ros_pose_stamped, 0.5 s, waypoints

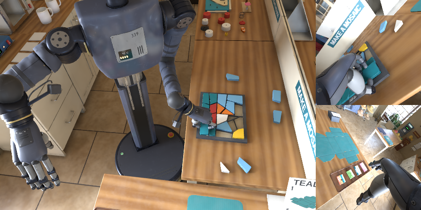R 481 -336 406, 0 0 -100, 100 0 0, 96, tips 15 -12 123, 21 106 124, 4 106 125, -13 107 122, -28 104 102. L 325 226 14, -1 18 -98, -60 -79 -14, 21, tips 17 -22 107, 17 -70 107, 6 -45 63, -10 -42 56, -22 -41 51. Base. Camera 882 -132 978, -62 17 -76, 36 93 -9
right_pose: {position: {x: 0.4813, y: -0.3364, z: 0.4055}, orientation: {x: 0.707, y: 0.707, z: 0.000, w: 0.000}}
right_gripper: {position: 0.0960}
right_thumb: {thumb_x: 0.0149, thumb_y: -0.0120, thumb_z: 0.1231}
right_index: {index_x: 0.0211, index_y: 0.1056, index_z: 0.1242}
right_middle: {middle_x: 0.0040, middle_y: 0.1063, middle_z: 0.1253}
right_ring: {ring_x: -0.0125, ring_y: 0.1067, ring_z: 0.1216}
right_little: {little_x: -0.0281, little_y: 0.1044, little_z: 0.1022}
left_pose: {position: {x: 0.3250, y: 0.2263, z: 0.0143}, orientation: {x: -0.946, y: 0.313, z: 0.031, w: 0.083}}
left_gripper: {position: 0.0208}
left_thumb: {thumb_x: 0.0167, thumb_y: -0.0217, thumb_z: 0.1068}
left_index: {index_x: 0.0171, index_y: -0.0703, index_z: 0.1074}
left_middle: {middle_x: 0.0065, middle_y: -0.0448, middle_z: 0.0630}
left_ring: {ring_x: -0.0100, ring_y: -0.0421, ring_z: 0.0562}
left_little: {little_x: -0.0216, little_y: -0.0412, little_z: 0.0508}
base: {forward: 0.0000, left: 0.0000, turn_left: 0.000}

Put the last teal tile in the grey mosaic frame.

right_pose: {position: {x: 0.4813, y: -0.3368, z: 0.4052}, orientation: {x: 0.707, y: 0.707, z: 0.000, w: 0.000}}
left_pose: {position: {x: 0.3254, y: 0.2244, z: 0.0125}, orientation: {x: -0.945, y: 0.314, z: 0.030, w: 0.082}}
left_gripper: {position: 0.0059}
left_thumb: {thumb_x: 0.0174, thumb_y: -0.0279, thumb_z: 0.1049}
left_index: {index_x: 0.0181, index_y: -0.0634, index_z: 0.1052}
left_middle: {middle_x: 0.0065, middle_y: -0.0448, middle_z: 0.0629}
left_ring: {ring_x: -0.0101, ring_y: -0.0423, ring_z: 0.0559}
left_little: {little_x: -0.0212, little_y: -0.0412, little_z: 0.0507}
base: {forward: 0.0001, left: 0.0000, turn_left: 0.000}
